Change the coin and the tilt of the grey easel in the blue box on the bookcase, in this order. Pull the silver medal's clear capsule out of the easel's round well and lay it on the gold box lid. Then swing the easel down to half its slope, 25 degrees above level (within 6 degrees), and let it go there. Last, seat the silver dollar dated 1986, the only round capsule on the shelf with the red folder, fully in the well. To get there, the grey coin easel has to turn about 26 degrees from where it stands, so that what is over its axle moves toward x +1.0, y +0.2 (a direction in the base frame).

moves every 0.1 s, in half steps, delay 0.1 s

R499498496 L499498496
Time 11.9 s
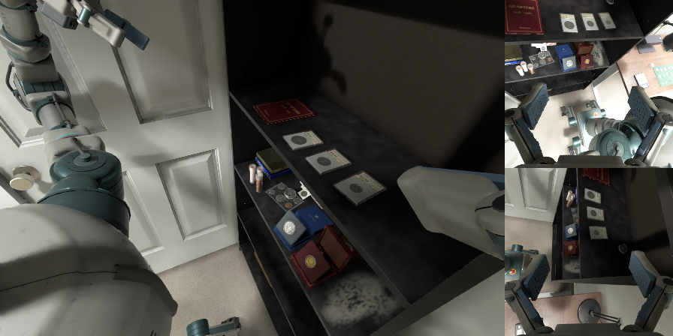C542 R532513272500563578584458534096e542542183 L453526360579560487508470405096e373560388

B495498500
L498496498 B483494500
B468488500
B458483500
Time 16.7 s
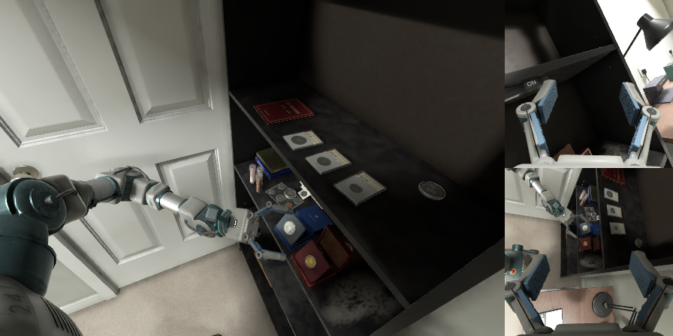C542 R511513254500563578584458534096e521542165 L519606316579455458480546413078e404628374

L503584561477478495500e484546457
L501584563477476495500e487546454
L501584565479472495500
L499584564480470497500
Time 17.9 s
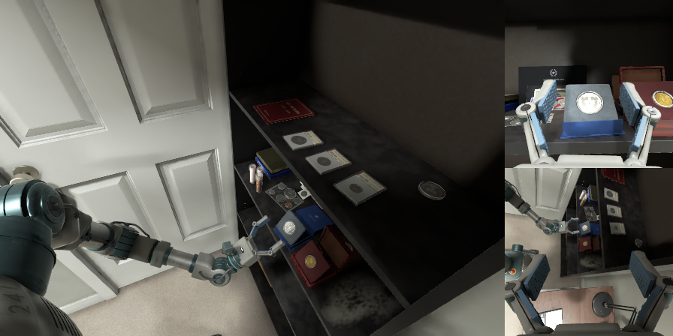C542 R512513254500563578584458534096e521542165 L521654348576445534544505410078e403654340

L509506507490488503500
hold
L500496500498498500500
hold
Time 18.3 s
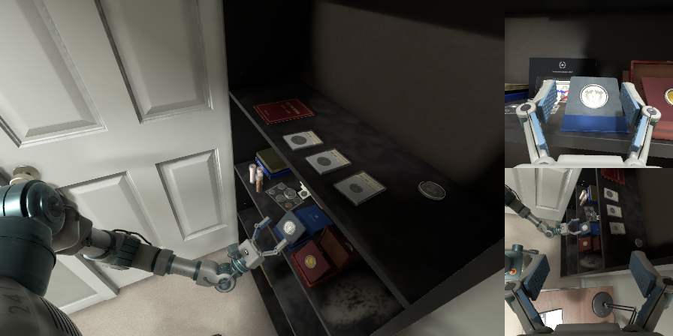C542 R512514254500563578584458534096e521542165 L523656349574448543550500414078e406657334

hold
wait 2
L498496502
L498494502
hold
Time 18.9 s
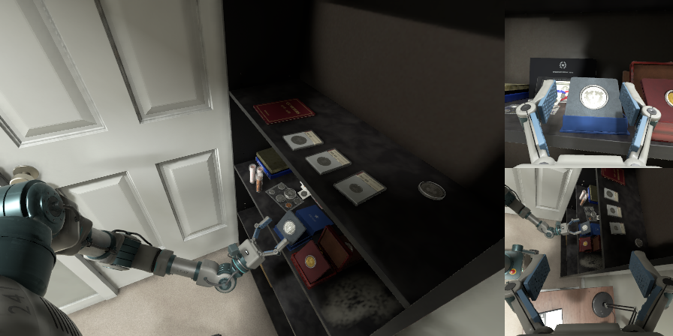C542 R512514254500563578584458534096e521542165 L523656349574448543551500414078e407657334

hold
hold
L512498502500502500471
L528500504500504500500
L530500504500506500500
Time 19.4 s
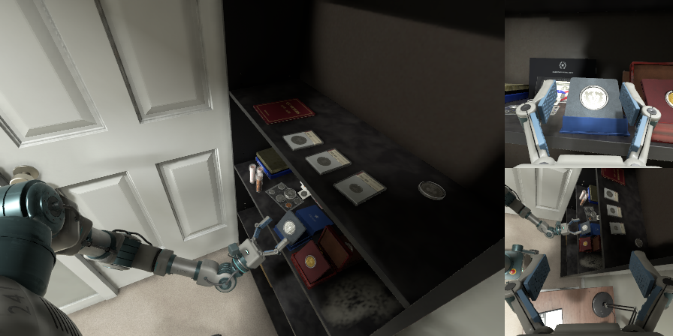C542 R511514254500563578584458534096e522542165 L524656350574449543550500413078e407657334

L522502503
L514502504
L506502503
L502500502
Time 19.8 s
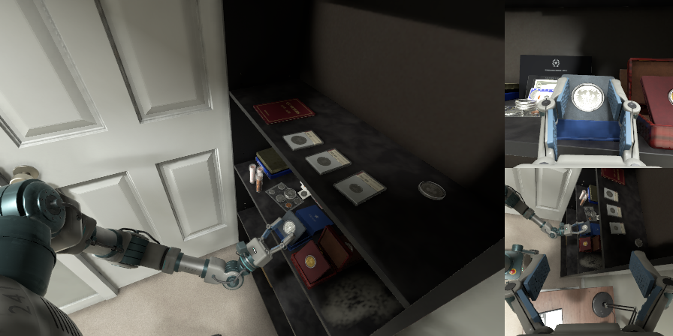C542 R512514254500563578584458534096e521542165 L529657351575448541548500412049e413657335

hold
hold
hold
L498498500500500500492
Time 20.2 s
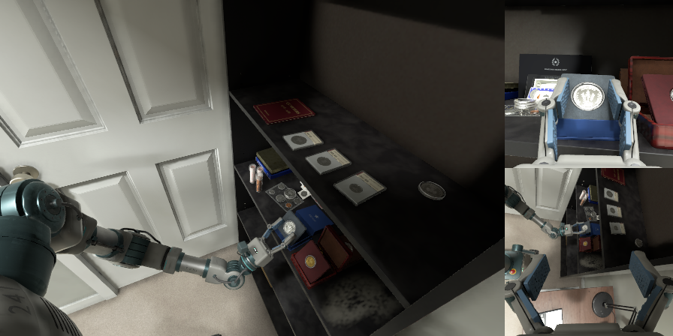C542 R512514254500563578584458534096e521542165 L530657351575449541548500412049e413656335

hold
hold
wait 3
L494492499
L489486494
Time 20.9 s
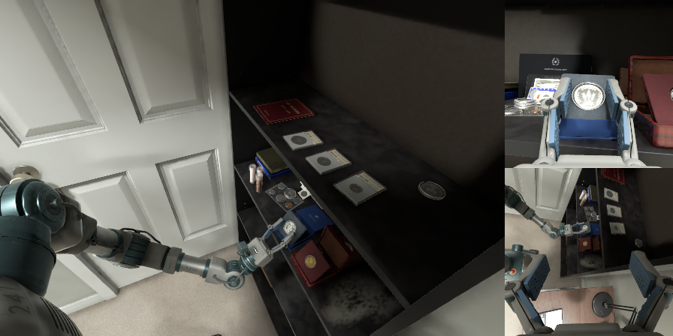C542 R512514254500563578584458534096e521542165 L530657351575449541548500412043e413656335

L483478493
L483474493
L487478494
L492488497
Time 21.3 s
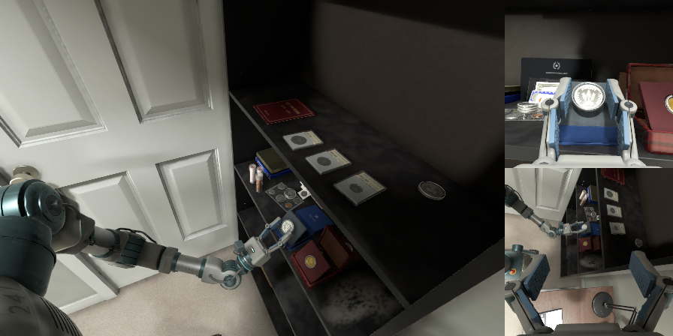C542 R512514254500563578584458534096e521542165 L527654350576449541548500412043e409657335

hold
L498496500
hold
L496492512500502500500
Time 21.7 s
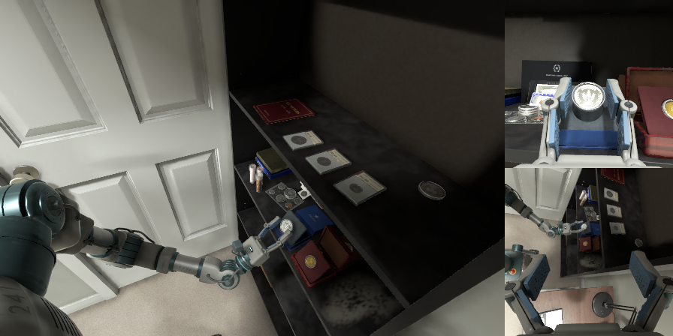C542 R512514254500563578584458534096e521542165 L527652349575449541548500412043e408657335

L491486535500504502500
L485476558499506504500
L482466578501506504500
L481460588501506506500
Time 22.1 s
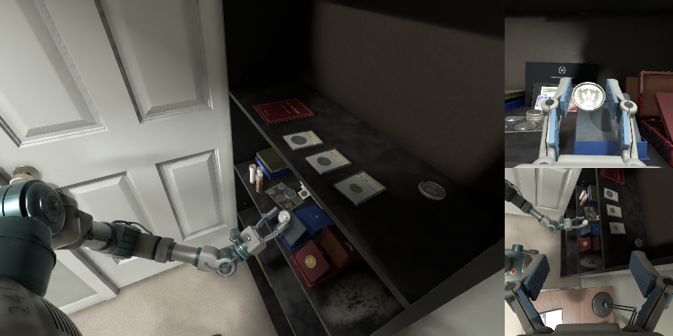C542 R512514254500563578584458534096e521542165 L525649358578451539545501411043e405654341

L480458592499506506500
L478458592497506508500
L477462590499506508500
L476466592499506510500
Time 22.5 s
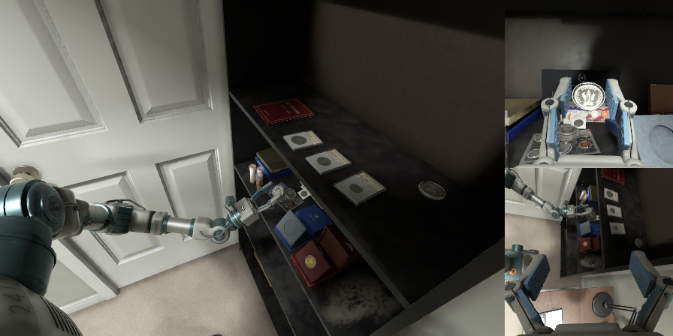C542 R512514254500563578584458534096e521542165 L520641379582455535541503409043e398646355

L474472593496504512500
L474478593494502511500
L474486593494502513500
L474490595494502513500
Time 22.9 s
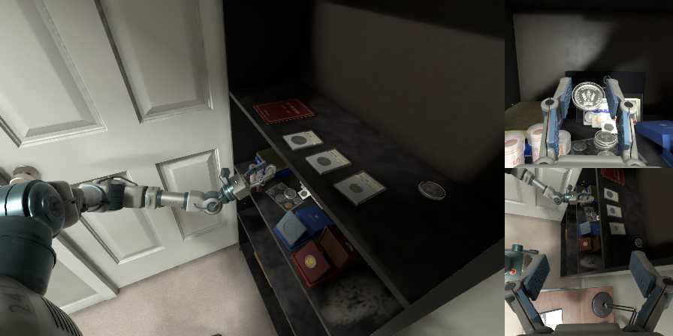C542 R511513254500563578584458534096e521542165 L515637400587464534538503407043e392634367

L476494596492500515500
L482494598492498515500
L488494597492496515500
L497492590492494515500
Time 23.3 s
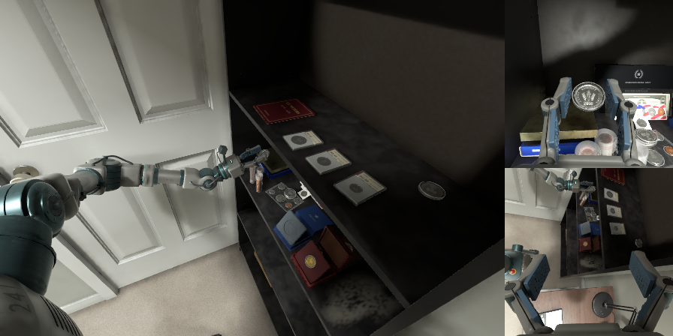C542 R511513254500563578584458534096e521542165 L510636422590476536538502407043e390621377

L507488578492494513500
L514488559494496511500
L515488539495496507500
L509490520
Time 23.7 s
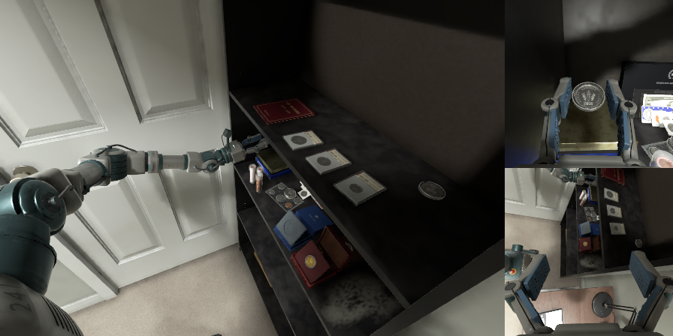C542 R511513254500563578584458534096e521542165 L512635439590486540541500409043e394615381

L503494505500498502500
hold
hold
hold
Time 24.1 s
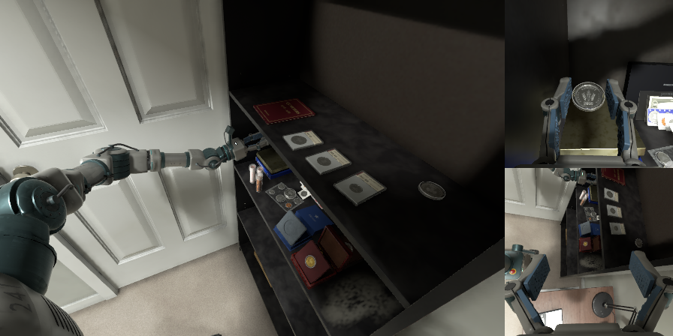C542 R511513254500563578584458534096e521542165 L513634440590488541542500409043e396614382

hold
L499494494
L499494492
hold
hold
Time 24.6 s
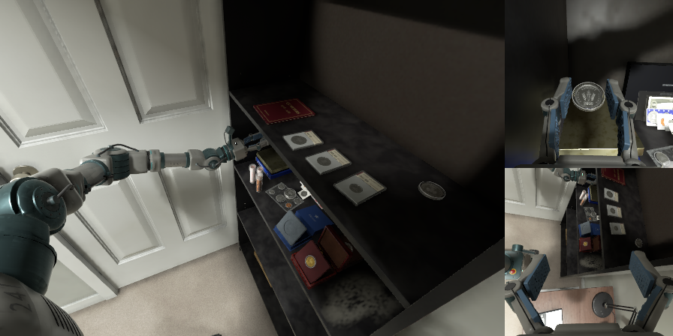C542 R511513254500563578584458534096e521542165 L513634440590488541542500409043e396615382

hold
L504518501500502502500
L509540505498502502500
L513552508498500502500
L515556508499500504500
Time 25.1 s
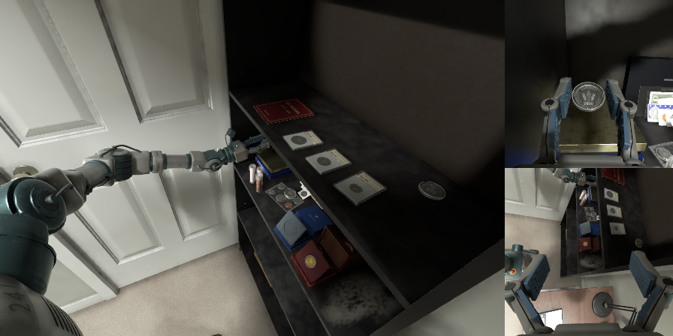C542 R511513254500563578584458534096e521542165 L514639441591489541541500409043e399616381

L513546506499500504500
L508532503497500504500
L502520500497498504500
L500514498497498504500
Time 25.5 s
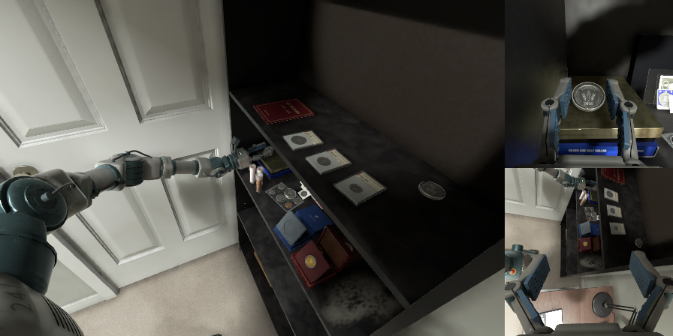C542 R511514254500563578584458534096e521542165 L517650443591491541541500409043e406619380

L498510500497500506500
L498506498499500506500
L498502498499500504500
hold
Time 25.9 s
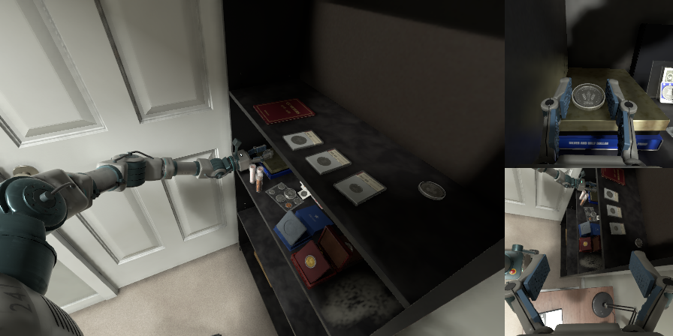C542 R511513254500563578584458534096e521542165 L517653443591495541541500409043e407620380

L498496498
hold
L499496496500500500506
hold
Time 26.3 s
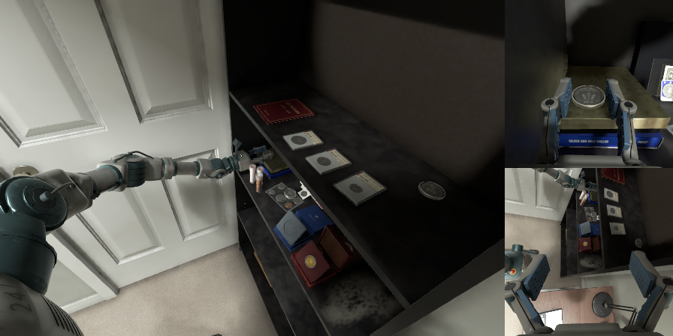C542 R511513254500563578584458534096e521542165 L517653443591496541541500409043e407620380

hold
L498494498
hold
hold
L497490495
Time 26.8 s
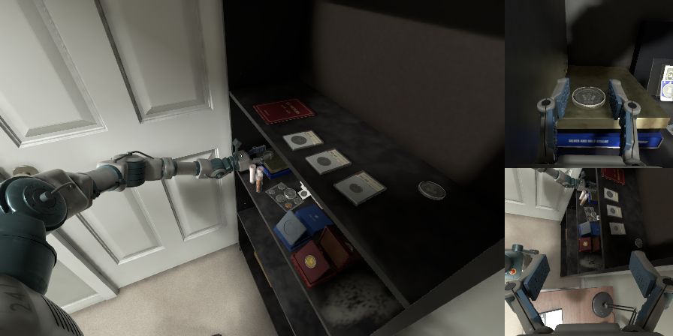C542 R511513254500563578584458534096e521542165 L517653443591496541541500409049e407620380

L491468493
L483446489
L476432486
L472430484e448480507
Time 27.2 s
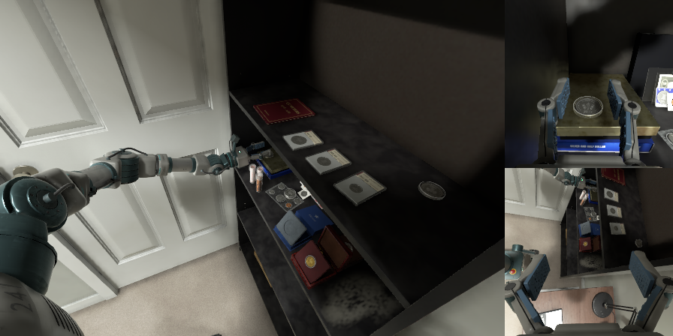C542 R511513254500563578584458534096e521542165 L515646442591496541541500409049e402617381

L476442484
L484458487
L493476493
L499490496
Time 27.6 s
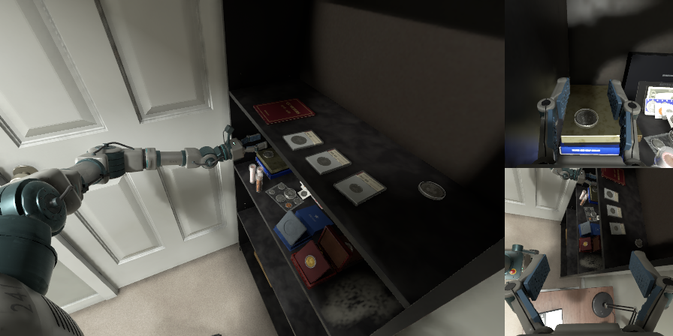C542 R511513254500563578584458534096e521542165 L510636440591496541541500409049e393613382

hold
hold
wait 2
L511486477505506505460
L529478456511512508460
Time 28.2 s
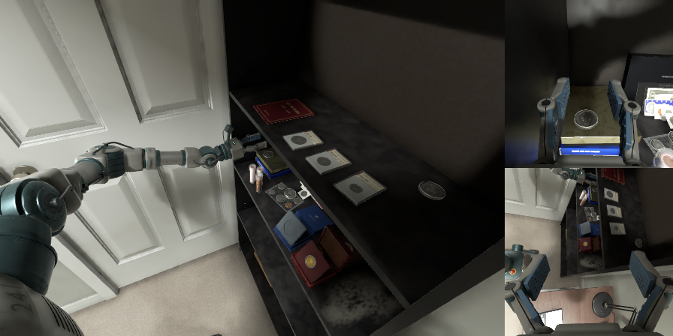C542 R511513254500563578584458534096e521542165 L510636440591496541541500409049e392613382

L542476435516516513460
L548480418520520517460
L548490410519522519500
L546500406517524521500
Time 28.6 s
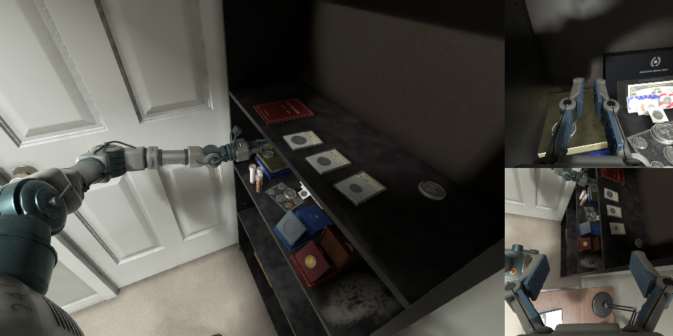C542 R511513254500563578584458534096e521542165 L519632427595501530530513405002e394613382

L542508403513524522500
L537512400509522524500e520520491
L531512395500522524500e520524489
L526510393494522525500e523516493
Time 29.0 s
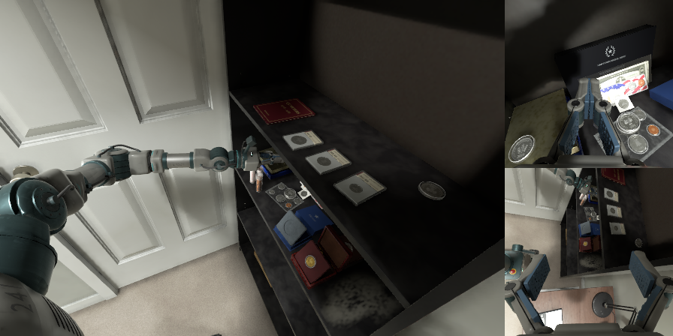C542 R511513254500563578584458534096e521542165 L529635407598515514510526404000e398616381

L518506393490520529500e523510497
L511504397485516530500e525508498
L502504401483512530500e527508496
L498508405485508532500e531510494
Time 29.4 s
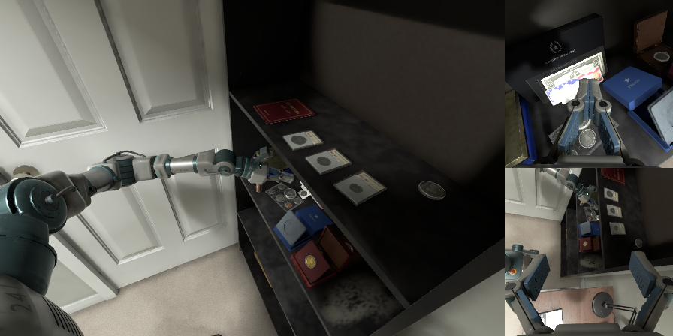C542 R511514254500563578584458534096e521542165 L534637385594535499492519402000e402620379

L495514408487502534500e537514493
L495520410487500532500
L497526421490498529500
L502528432492498525500
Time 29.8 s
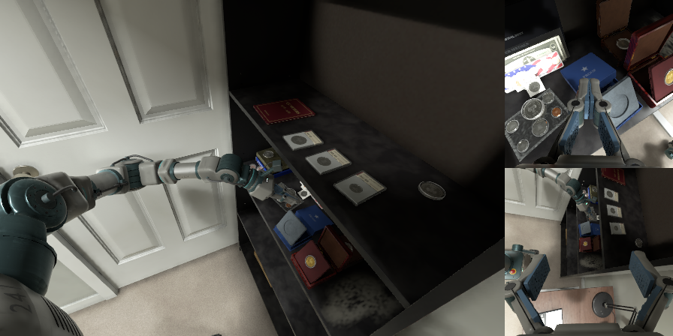C542 R511514254500563578584458534096e521542165 L533640365583556492487506401000e409623378

L504524448495498518500
L503516466499500510500
L500506484
L499500496500500502500
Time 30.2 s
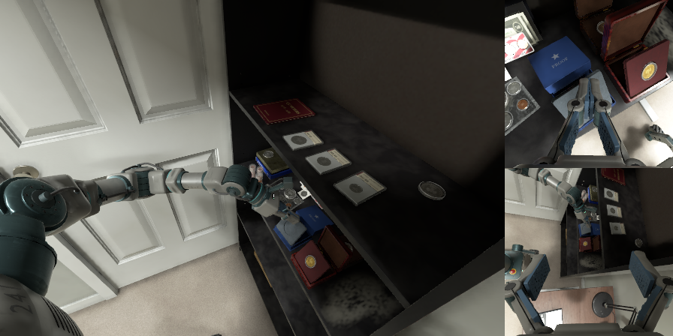C542 R512514254500563578584458534096e521542165 L534646354574566491488500401000e416627374

hold
hold
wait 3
L498498502
hold
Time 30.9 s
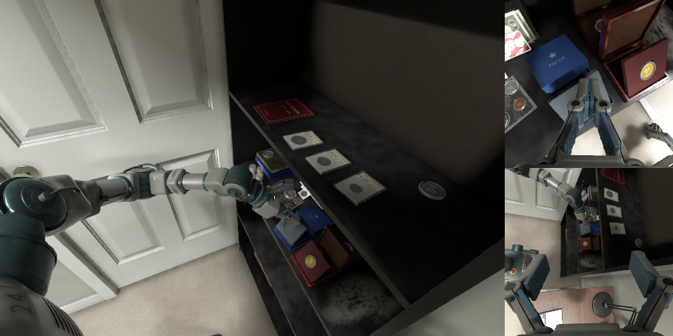C542 R511513254500563578584458534096e521542165 L534646353574567491488500401000e417628374

hold
hold
L501502508500498500500
L504506517500494500500
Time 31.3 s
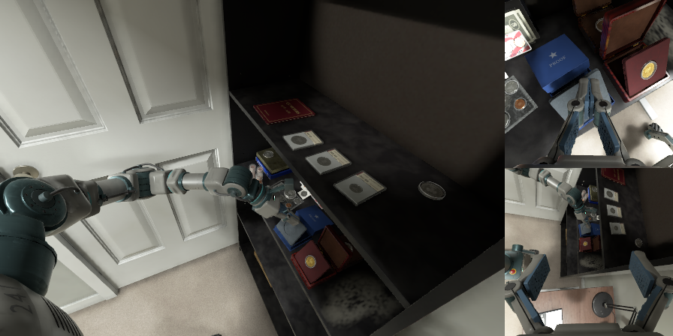C542 R511513254500563578584458534096e521542165 L534647354574567491488500401000e416627374

L508510517
L510512514500496498500
L511512510
L511514508
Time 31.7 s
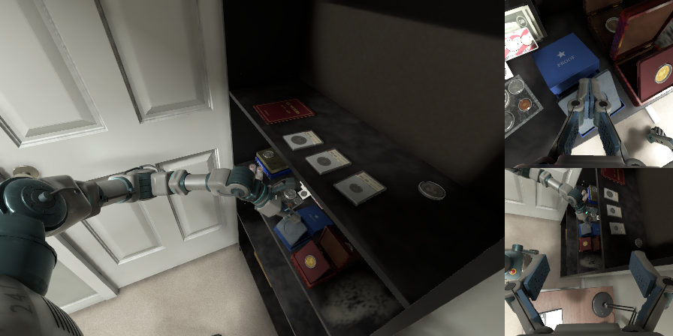C542 R511514254500563578584458534096e521542165 L536650358574567494492500400000e417628373

L509514505500500500500
L507514505
L504506503
L500500500
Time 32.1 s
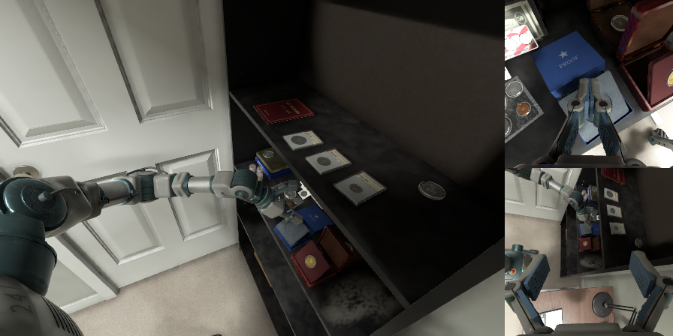C542 R512514254500563578584458534096e521542165 L538654359574567494491500400000e418629372

hold
hold
L487474492500500500540
L470454482500502498540
L446448468499508494540
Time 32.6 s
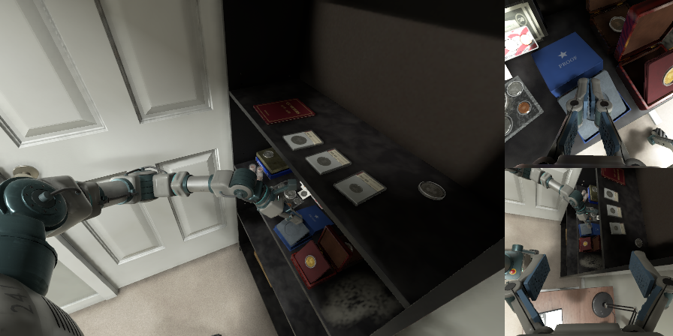C542 R512514254500563578584458534096e521542165 L537650358574566494491500400006e418629373

L430452453497516490538
L431440447496518489500
L443426447493518491500
L457416449491518493500
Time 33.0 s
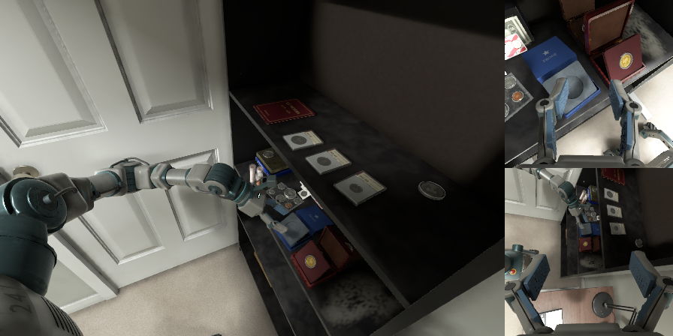C542 R511513254500563578584458534096e521542165 L523638349578561485481499402052e406624377

L467408453491518495500
L472404457490516497500
L476400460490516499500
L477398462492516501500
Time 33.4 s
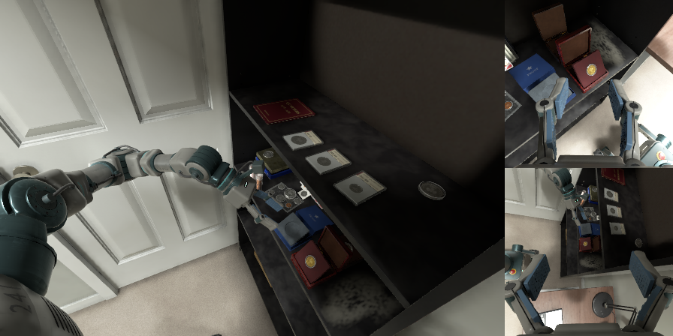C542 R511513254500563578584458534096e521542165 L516619339577556471470493405052e403616382

L481398465494516501500
L484396469494514501500
L490398474494514501500
L497396477496512501500
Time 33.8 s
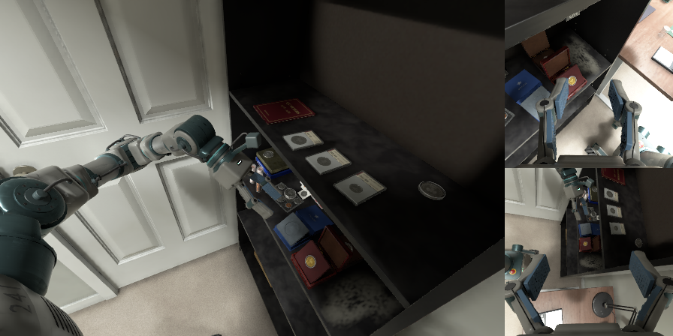C542 R511514254500563578584458534096e522542165 L513597333573556461460488409052e410609385

L509396481497510504500
L529400484497508506500
L548412487497506506500
L568428488499500504500
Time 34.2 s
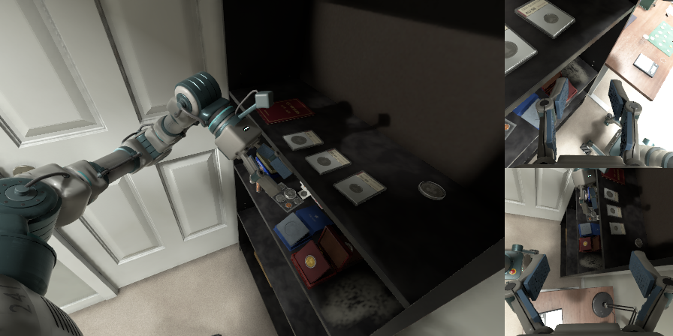C542 R511513254500563578584458534096e521542165 L517576329568557454454485412052e428601385

L585444488501496504500
L595462488503492505500
L600476490505490505500
L602490491505488505500
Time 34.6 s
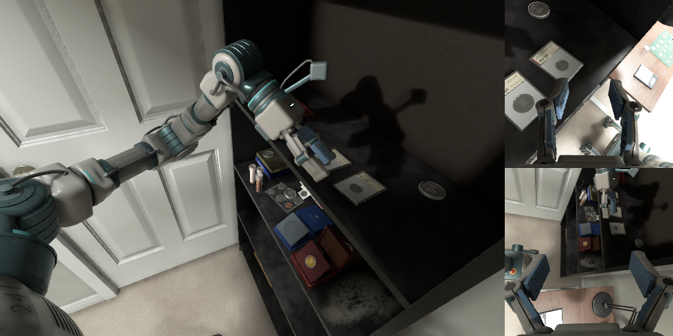C542 R512514254500563578584458534096e521542165 L536565326566561457457484411052e450591379

L604502493506486503500
L604510495508484501500
L601516499510484499500
L603522503512486498500
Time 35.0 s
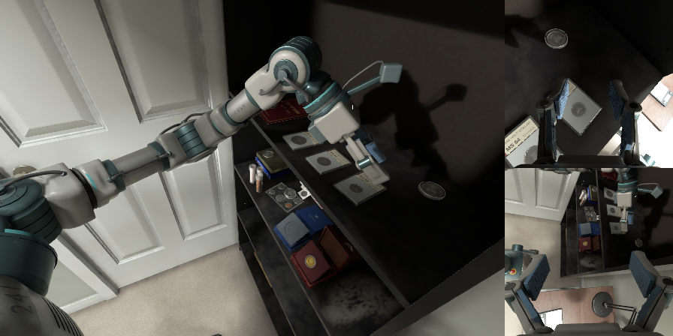C542 R512514254500563578584458534096e521542165 L559566325567566467466487407052e465584369

L600524507513486496500
L587522511511488496500
L573518513511490496500
L553512514509492493500
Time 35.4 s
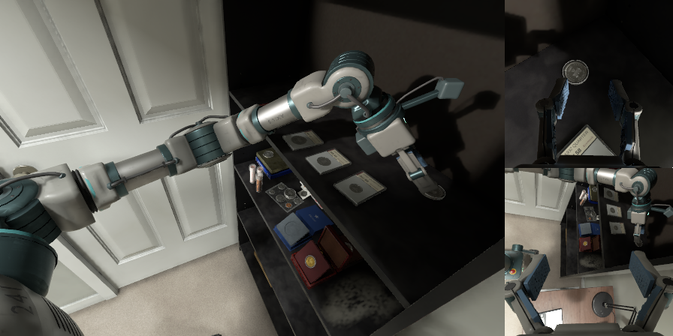C542 R512514254500563578584458534096e521542165 L579571326570568478474496404052e476579358

L534508513
L515504508
L503502507
L497500504500498498500
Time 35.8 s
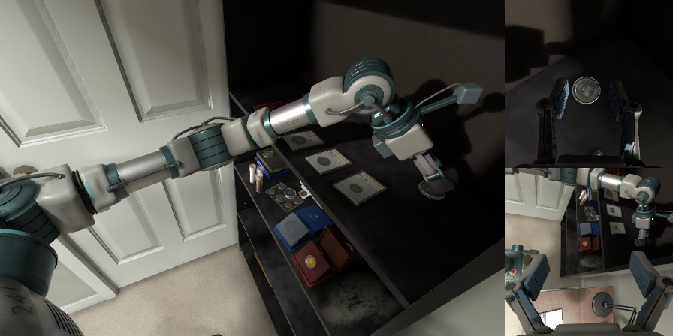C542 R512514253500563578584458534096e521542165 L586573327572567482476499403052e479577354

hold
hold
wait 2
L495496503
hold
